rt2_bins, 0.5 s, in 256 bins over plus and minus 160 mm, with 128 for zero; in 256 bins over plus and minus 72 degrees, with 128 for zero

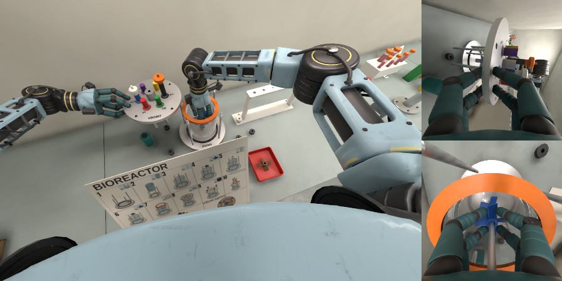R 517 -36 131, 0 0 -100, -94 -34 0, 13, tips 19 -14 131, 19 15 130, -19 15 131, -19 -14 130. L 546 225 211, 10 -94 -34, 4 -34 94, 6, tips 19 7 130, 19 -15 130, -19 -15 131, -19 7 130. Base. Camera 120 -9 629, 47 -8 -88, -17 -99 0

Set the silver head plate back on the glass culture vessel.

0 128 128 193 128 128 128 215 128 126 128 128 130 129 128 129 128 128 127 129 128 128 128 128 128 128 255 128 128 128 128 128 128 128 128 128 128 128 128 128 128 128
